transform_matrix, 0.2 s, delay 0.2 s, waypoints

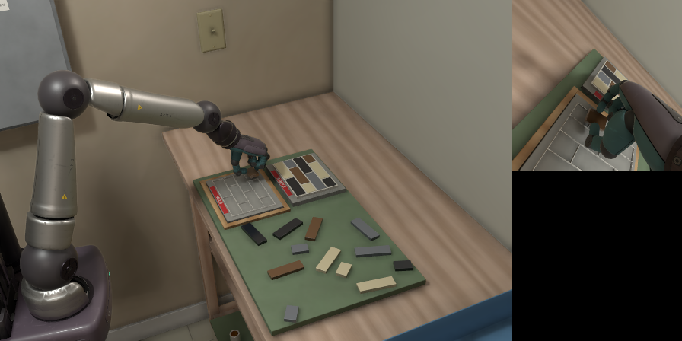R 546 286 54, 0 -2 -100, 97 25 -1, 11, tips 17 29 107, 17 64 108, 6 45 63, -10 43 56, -22 42 51. Base. Camera 344 -1052 969, 13 82 -56, 98 -20 -7
matrix: -0.253 0.968 -0.004 0.546 0.967 0.253 -0.018 0.286 -0.016 -0.008 -1.000 0.054; gripper: 0.011; thumb: 0.017 0.029 0.107; index: 0.017 0.064 0.108; middle: 0.006 0.045 0.063; ring: -0.010 0.043 0.056; little: -0.022 0.042 0.051
base: 0.000 0.000 0.000

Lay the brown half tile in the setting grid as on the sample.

matrix: -0.167 0.986 0.006 0.544 0.986 0.167 -0.018 0.304 -0.019 0.003 -1.000 0.045; gripper: 0.000; thumb: 0.017 0.034 0.104; index: 0.019 0.058 0.105; middle: 0.006 0.044 0.063; ring: -0.011 0.043 0.055; little: -0.021 0.042 0.051
base: -0.001 0.000 0.000
